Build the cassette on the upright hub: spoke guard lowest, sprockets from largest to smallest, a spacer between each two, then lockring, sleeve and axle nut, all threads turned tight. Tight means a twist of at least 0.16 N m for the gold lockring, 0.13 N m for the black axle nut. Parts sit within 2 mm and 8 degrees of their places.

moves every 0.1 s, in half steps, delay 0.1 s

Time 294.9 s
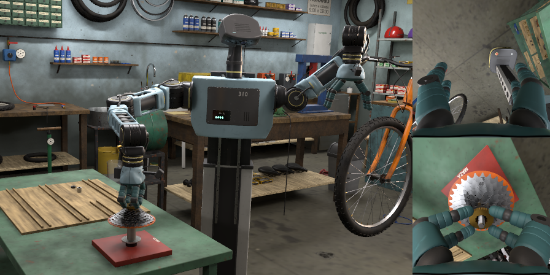C510 R448616594500600500492500400018t519483609i519517609m481518609r481482610e427553668 L617538647500600500400500503112t519566631i519434631m481434631r481566631e639499719

Rt500501499i500499499m500499499r500502499
Rt500503498i500496497m500495498r500505497
Rt500503497i500495496m500493497r500507497
Rt500503498i500495497m500495497r500506497
R499500503500524500500m500494497r500507497
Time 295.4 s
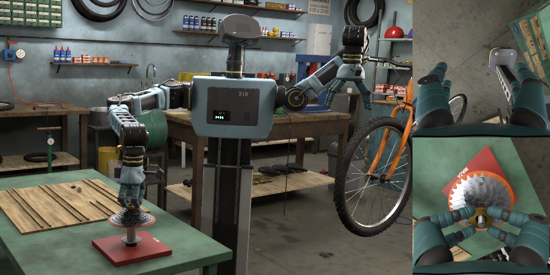C510 R448616594500600500492500400015t519484609i519516609m481517609r481483609e427553668 L617538647500600500400500503112t519566631i519434631m481434631r481566631e639499719

R499502503500566500500t500504498i500494497m500493497r500507496
R499502503500604500500r500508496
R499502503500626500500m500493496
R499502503499634498500i500494496
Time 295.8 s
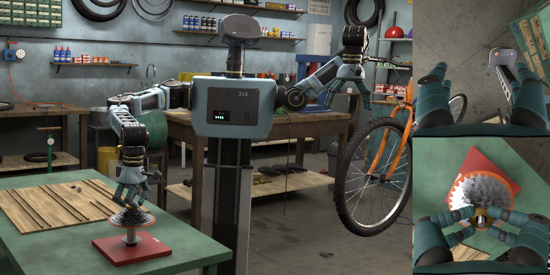C510 R448616594499600500448500415015t519485609i519516609m481517609r481483609e427553667 L617538647500600500400500503112t519566631i519434631m481434631r481566631e639499719

R499502503499636498500
R499502503499636498500
R499502503500636500500e503498498
R499502503500638500500
